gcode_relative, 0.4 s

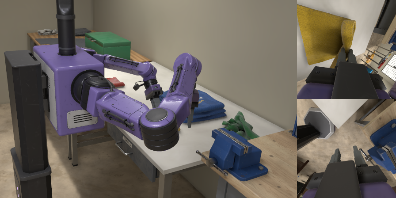R 364 -308 1031, -1 1 -100, 86 -52 -1, 43. L 501 72 897, -1 -61 -79, -6 -79 61, 12. Base. Camera -289 -1175 1546, 47 80 -37, 87 -49 5

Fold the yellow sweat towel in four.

T2 G91 G1 X1.4 Y30.3 Z-23.4 A-7.9 B0.0 C0.2 S6.1
